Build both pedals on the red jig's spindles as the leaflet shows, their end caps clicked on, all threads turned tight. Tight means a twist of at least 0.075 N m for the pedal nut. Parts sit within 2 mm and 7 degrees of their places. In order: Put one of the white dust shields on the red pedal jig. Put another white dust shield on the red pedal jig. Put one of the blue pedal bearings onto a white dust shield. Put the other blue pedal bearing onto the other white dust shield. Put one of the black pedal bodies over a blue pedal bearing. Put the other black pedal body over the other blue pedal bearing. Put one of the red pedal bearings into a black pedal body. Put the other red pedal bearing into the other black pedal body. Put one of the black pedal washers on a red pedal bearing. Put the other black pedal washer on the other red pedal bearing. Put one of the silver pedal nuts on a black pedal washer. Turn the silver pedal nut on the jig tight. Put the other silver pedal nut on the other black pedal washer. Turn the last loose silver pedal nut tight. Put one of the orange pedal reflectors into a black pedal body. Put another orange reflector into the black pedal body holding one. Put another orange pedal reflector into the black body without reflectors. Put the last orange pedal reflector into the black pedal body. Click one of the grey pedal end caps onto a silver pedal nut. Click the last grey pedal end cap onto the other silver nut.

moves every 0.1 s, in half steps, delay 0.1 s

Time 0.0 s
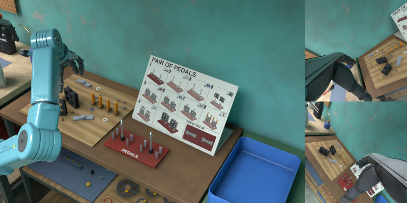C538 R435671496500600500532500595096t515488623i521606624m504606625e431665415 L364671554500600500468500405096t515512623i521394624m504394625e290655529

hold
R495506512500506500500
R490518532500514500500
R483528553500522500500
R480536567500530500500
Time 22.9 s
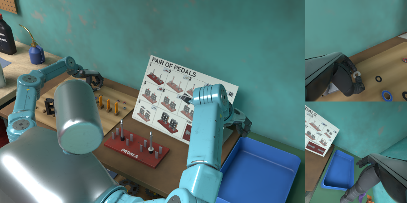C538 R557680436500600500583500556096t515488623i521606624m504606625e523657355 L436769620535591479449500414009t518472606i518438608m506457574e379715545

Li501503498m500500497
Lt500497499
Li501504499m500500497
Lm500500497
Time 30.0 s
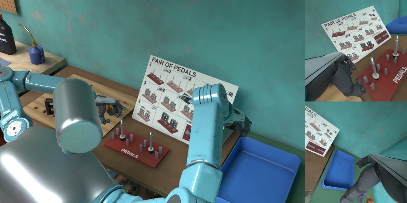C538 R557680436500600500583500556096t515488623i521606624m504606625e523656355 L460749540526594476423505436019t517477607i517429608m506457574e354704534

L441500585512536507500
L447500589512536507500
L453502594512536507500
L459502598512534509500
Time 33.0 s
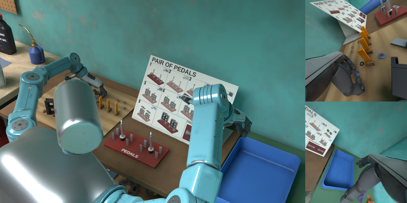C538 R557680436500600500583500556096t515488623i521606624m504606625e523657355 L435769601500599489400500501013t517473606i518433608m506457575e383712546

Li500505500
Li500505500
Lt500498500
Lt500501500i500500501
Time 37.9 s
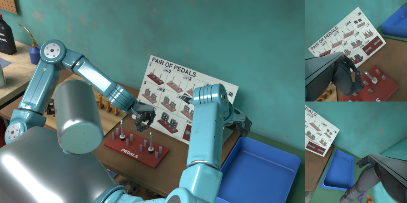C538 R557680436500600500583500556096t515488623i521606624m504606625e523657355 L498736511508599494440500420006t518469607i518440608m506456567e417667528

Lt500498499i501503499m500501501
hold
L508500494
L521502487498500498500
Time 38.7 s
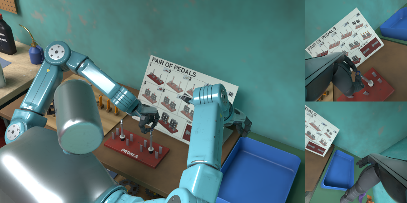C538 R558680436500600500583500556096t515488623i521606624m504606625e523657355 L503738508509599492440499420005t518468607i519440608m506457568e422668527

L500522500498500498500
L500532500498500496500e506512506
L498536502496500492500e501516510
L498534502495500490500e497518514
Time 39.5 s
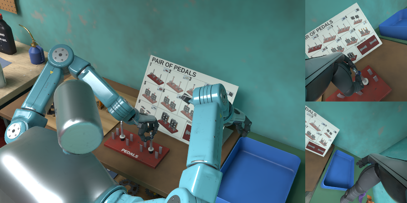C538 R557680436500600500583500556096t515488623i521606624m504606625e523657355 L503749508520597486440500420005t518468607i519440608m506457568e421675532

L500518502491500487500
L500520500491500487500
L500522502491500489500
L500524502493500490500
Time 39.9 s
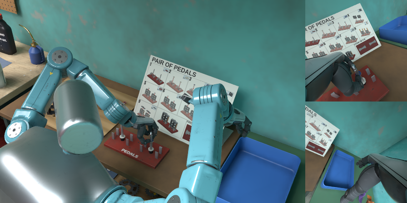C538 R557680436500600500583500556096t515488623i521606624m504606625e523657355 L503752508528594479440500420005t518468607i519440608m506457568e418681537

L500530500494500492500e495524514
L500538500496500496500e506522508
L500536500e508522508
L500526500
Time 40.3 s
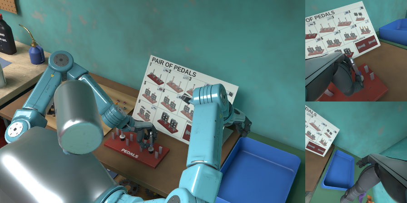C538 R557680436500600500583500556096t515488623i521606624m504606625e523657355 L503759508533591476440500420005t518469607i519440608m506457568e418686539

L500518500
hold
hold
hold
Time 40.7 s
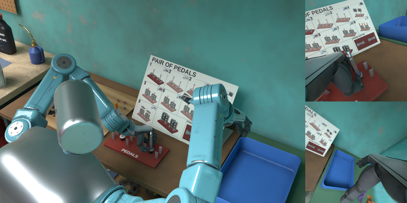C538 R557680436500600500583500556096t515488623i521606624m504606625e523657355 L503762508533591476440500420005t518469607i519440608m506457568e419688539

hold
Lt500499499i500502499
Lt499500500i500501500
Lt500501500i500499500
L500496500t500502500i500498500
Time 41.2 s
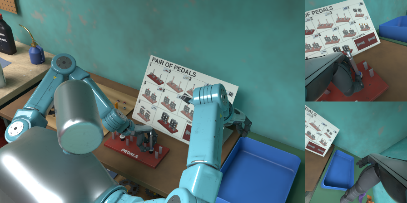C538 R557680436500600500583500556096t515488623i521606624m504606625e523657355 L503762508533591476440500420005t518469607i519440608m506457568e419688539

L500478500t500503500i500497500
L500454500t500505500i499493500m500500502
L500426500t500506501i499492500m500500504e475448487
L498406502t499504500m500500505e469436478
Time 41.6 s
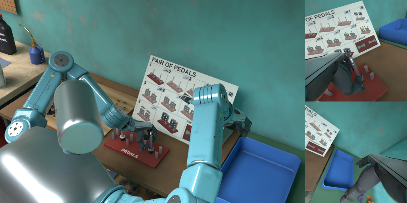C538 R558680436500600500583500556096t515488623i521606624m504606625e523657355 L503750508533591476440500420015t518475607i518432608m506457571e416682538

L493398512500496502500e459436478
L483406525500488504500m500500502
L467442550500478506500m500500501
L454484572500468508500m500500501
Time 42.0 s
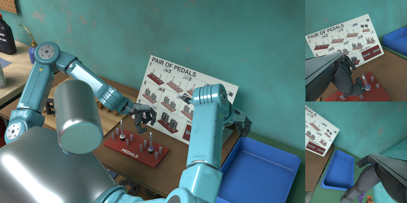C538 R557680436500600500583500556096t515488623i521606624m504606625e523657355 L499735514533592479447499415017t517476607i518431608m506457573e407672534

L449512583499464510500e460500506
L447520585501462510500e466504506
L445522583501462510500e468506506
L443526581501462510500e469510508
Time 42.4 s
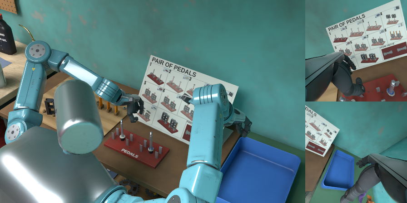C538 R558680436500600500583500556096t515488623i521606624m504606625e523657355 L488738531531594487472496404017t517476607i518431608m506457574e399673536

L440526577499464510500
L438524575501464510500e467530516
L434524570501462512500e467530516
L430524566501462512500e469522510
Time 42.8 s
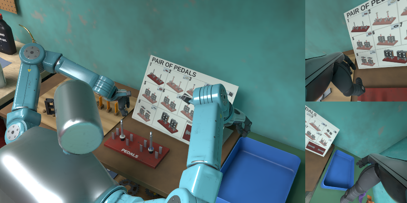C538 R557680436500600500583500556096t515488623i521606624m504606625e523657355 L474744547527596494499495400017t517476607i518431608m506457574e392678539

L426524562501462510500e467528510
L423524560501462510500e463536512
L419526556499462510500e459536510
L415524553499464510500e458542508
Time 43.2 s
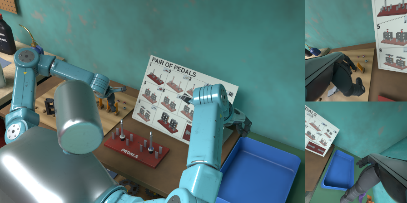C538 R558680436500600500583500556096t515488623i521606624m504606625e523657355 L458749560520598501526495404017t517476607i518431608m506457574e383685541

L413524549501464512500
L411526549501464512500
L413526549501462510500
L417530545499464510500
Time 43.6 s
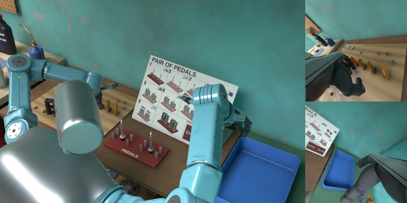C538 R558680436500600500583500556096t515488623i521606624m504606625e523657355 L439754571512599505551498414017t517476607i518431608m506457574e375692541

L446540531500476508500
L475548515
L494534504e500522506
hold
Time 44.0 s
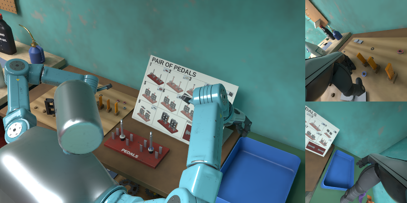C538 R558680436500600500583500556096t515488623i521606624m504606625e523657355 L431762575508599506560500420017t517476607i518431608m506457574e372697542

L500500500
L500500500500498500500
hold
L500500500500500500500
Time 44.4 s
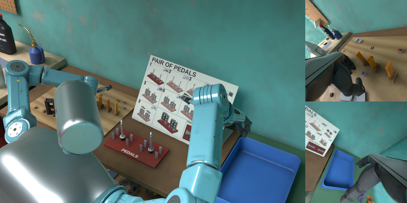C538 R557680436500600500583500556096t515488623i521606624m504606625e523657355 L431762575508599506560500420017t517476607i518431608m506457574e373697542

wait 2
L508512508
L511522515
L511528515
L507526510
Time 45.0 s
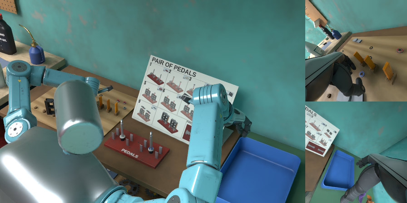C538 R558680436500600500583500556096t515488623i521606624m504606625e523657355 L433765577508599506560500420017t517476607i518431608m506457574e375698543

L504522506e504518504
L502518502e502522504
L500512500e500514502
Le498502500
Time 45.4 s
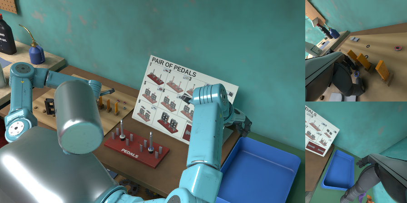C538 R557680436500600500583500556096t515488623i521606624m504606625e523657355 L433769578508599506560500420017t517476607i518431608m506457574e376701543

Li499501500
hold
Lt500499500
Lt501495500i501505500
hold
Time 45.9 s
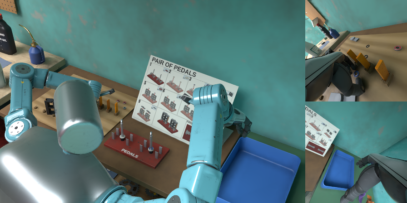C538 R557680436500600500583500556096t515488623i521606624m504606625e523657355 L434769578508599506560500420017t517475606i517431608m506457574e376701543

Li501505500
Li500505500
Lt500498500i500505500
Lt500498500i500505500
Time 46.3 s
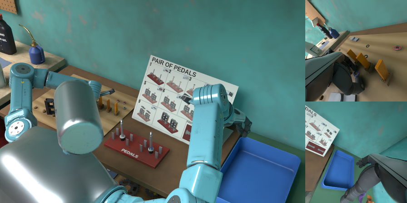C538 R557680436500600500583500556096t515488623i521606624m504606625e523657355 L434769578509599506560500420009t517471606i518438608m506457574e376701543

Lt500497500i500505500
Lt500501500i500501500
Lt500498499i500502499m500500499
Lm500500497
Lt501496499i501503499
L498502500m500500497
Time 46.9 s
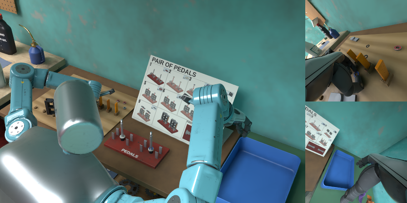C538 R557680436500600500583500556096t515488623i521606624m504606625e523657355 L434769578508599506560500420006t518469606i518440608m507457572e376701543

L498492500m500500497
L498478498500502500500m500500497
L499466488500510500500
L497464478500520500500i500505498m500500497
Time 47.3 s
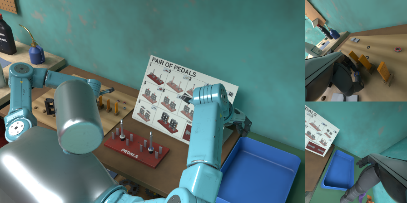C538 R558680436500600500583500556096t515488623i521606624m504606625e523657355 L433766577508599506558500418006t518469607i519439608m507457568e374700543

L496474468500530500500
L494486462500536500500
L496490460500538500500t499498498m500499498
L496490458500538500500
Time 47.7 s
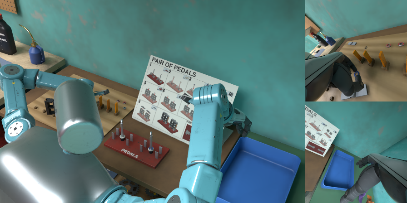C538 R557680436500600500583500556096t515488623i521606624m504606625e523657355 L432761569510599504536500407006t518469607i518440608m507456566e365701539

L500488456500538500500
L506486456498538500500
L519482455498538500500
L527478451500538500500e490492495
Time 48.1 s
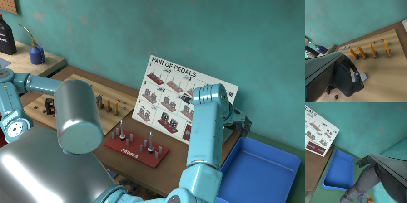C538 R557680436500600500583500556096t515488623i521606624m504606625e523657355 L434758560511599501509500400006t518469607i518439608m507456565e358703536

Re500498498 L535474448500538500500e502482498
L543468446500538500500
L553464447498538500500
L561460445498538500500
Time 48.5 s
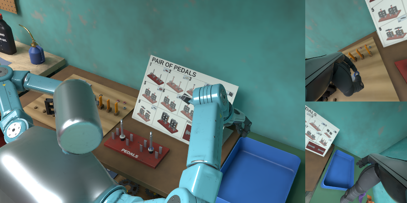C538 R558680436500600500583500556096t515488623i521606624m504606625e523657355 L443752549510599499482500402006t518469607i518439608m507456565e361699537

L569456442500540500500
L575452440500540500500e557450511
L577452440498538500500e564448508
L575454444498536500500e562452503
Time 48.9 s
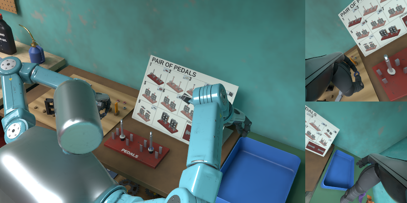C538 R558680436500600500583500556096t515488623i521606624m504606625e523657355 L458742536509600496455500411006t518469607i518439608m507456565e373689540

L563462451498530498500
L546472465500522498500
L525484481500512500500
hold
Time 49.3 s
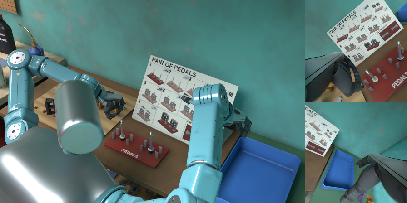C538 R558680436500600500583500556096t515488623i521606624m504606625e523657355 L468736529508600494441500419006t518469607i518439608m507456565e382683540

hold
L500500500500500498500
hold
hold
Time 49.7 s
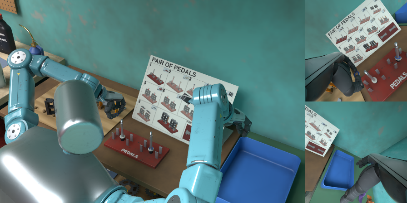C538 R557680436500600500583500556096t515488623i521606624m504606625e523657355 L468736528509599494441500420006t518469607i518439608m507456565e381683540

hold
L514504493496500496500
L527508483494500494500
L525510485496500494500
L515512491496500496500
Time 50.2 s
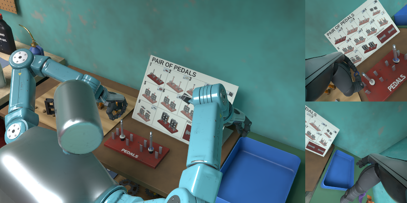C538 R557680436500600500583500556096t515488623i521606624m504606625e523657355 L472737526511599492441500420006t518469607i518439608m507456565e385684541

L506514496
L502518500
L500526500
L500532500e504508504
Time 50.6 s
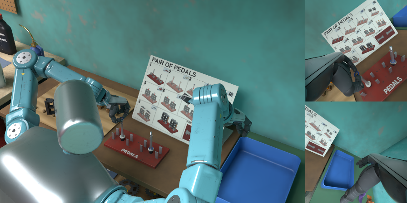C538 R557680436500600500583500556096t515488623i521606624m504606625e523657355 L473740526513599490441500420006t518469607i518439608m507456565e386686542

L500534500498500496500
L500532500494500492500
L498528502493500490500
L498524502491500489500
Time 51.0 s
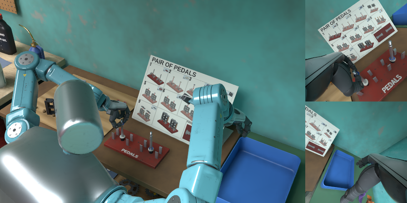C538 R557680436500600500583500556096t515488623i521606624m504606625e523657355 L473747526516598488441500420006t518469607i518439608m507456565e384690543

L498520500491500487500
L498520500491500487500t498499499i501505497
L498520502491500487500
L500520502491500487500
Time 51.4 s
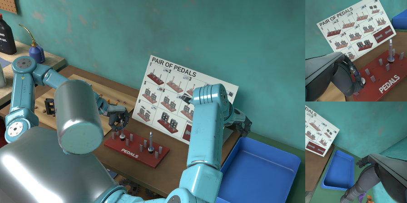C538 R557680436500600500583500556096t515488623i521606624m504606625e523657355 L474751525525595482440500420006t517469607i518440608m507456565e379696543

L498522502491500487500
L498524500493500490500
L498532500494500494500
L498538500
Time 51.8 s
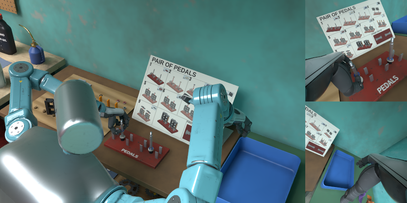C538 R558680436500600500583500556096t515488623i521606624m504606625e523657355 L474756525532592476440500420006t517469607i518440608m507456565e376701543

L498534500e504512502
L498524500
L500512500
hold
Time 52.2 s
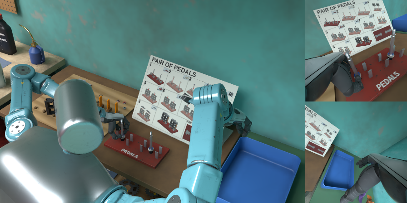C538 R557680436500600500583500556096t515488623i521606624m504606625e523657355 L474762525533591476440500420006t517469607i518440608m507456565e376703544

L500504500
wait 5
Lt500499499i501504498
Li500501500
Lt500501500i500499500
L500500500t500502500
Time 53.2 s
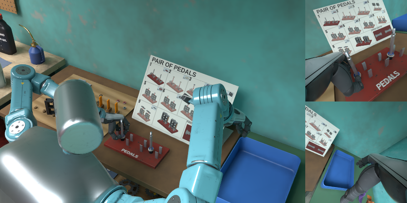C538 R557680436500600500583500556096t515488623i521606624m504606625e523657355 L474762525533591476440500420007t517469606i518439608m507456565e376703544

L500482500t500503500i500498500
L498460500502500502500t499503501i499497500
L494438504508500508500t499506501i499492500m500501503
L488428507515500519500t500504500m500500506
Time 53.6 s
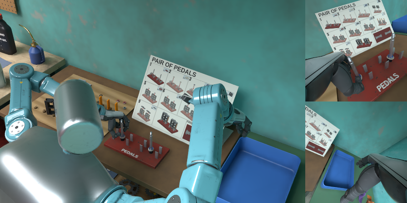C538 R557680436500600500583500556096t515488623i521606624m504606625e523657355 L473755526531593477441500420012t516473607i518436608m507456565e376699543

L483422511519500525500m500500506e515434489
L481420511521500527500i500499500m500500506e517428485
L479420511521500527500e519432481
L481424511521500527500m500500503
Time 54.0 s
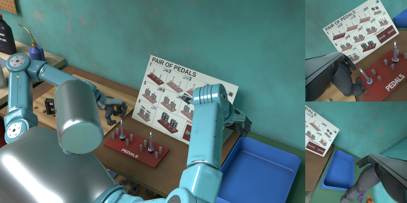C538 R557680436500600500583500556096t515488623i521606624m504606625e523657355 L468739529513599491441501420017t517476606i517431608m507456573e379686540

L483438509517500523500
L490454505511500517500
L494476504505500510500
hold
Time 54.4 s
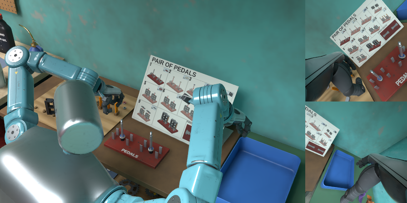C538 R557680436500600500583500556096t515488623i521606624m504606625e523657355 L465729530501600500441500420017t517476606i517431608m507456574e381679538

L500500500
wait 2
L500500500t500500501i500499502m500500501
Lt501505509i499491511m499500512
Lt501518517i500478517m498490532
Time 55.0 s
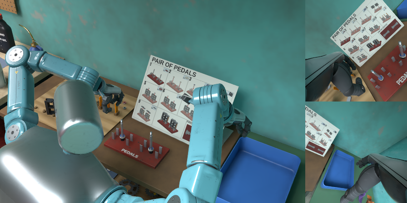C538 R557680436500600500583500556096t515488623i521606624m504606625e523657355 L465729530500600500440500420018t517476607i517430609m507456575e382679538

Lt501529516i502470514m498461547
Lt498530508i504476506m498440538
Lt499520501i504488500m500454520
Lt498509499i503494499m500473503
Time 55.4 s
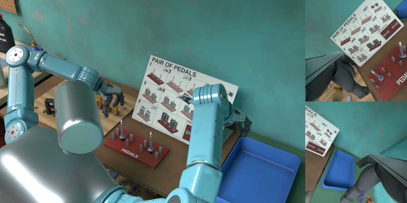C538 R557680436500600500583500556096t515488623i521606624m504606625e523657355 L465729530500600500440500420085t517506624i519398625m504413625e382679538

Lt499504499m500488499
hold
hold
L479504523500502500500t499494501i500509501m500508500
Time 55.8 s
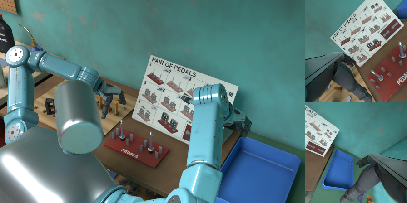C538 R557680436500600500583500556096t515488623i521606624m504606625e523657355 L465729530500600500440500420096t516512623i521395624m504394625e382679538

L455510546500504500500t499489501i500515501m500513500
L436514565500506500500t500488501i500515501m500513500
L428516574502508500500t500487500i500512500m500512500e405562487
L423516580500508500500t500488500i500512500m500512500e405562477
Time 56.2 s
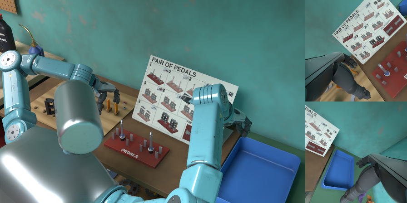C538 R557680436500600500583500556096t515488623i521606624m504606625e523657355 L455731540500600500438500422078t515501624i521410625m504407625e365689537

L423516580500506500500t500488500i500512500m500512500
L423516580500506500500t500488500i500511500m500512500
L421518580502508502500t500489500i500505500m500506500
L421516580502508500500t500497500i500504500m500505500
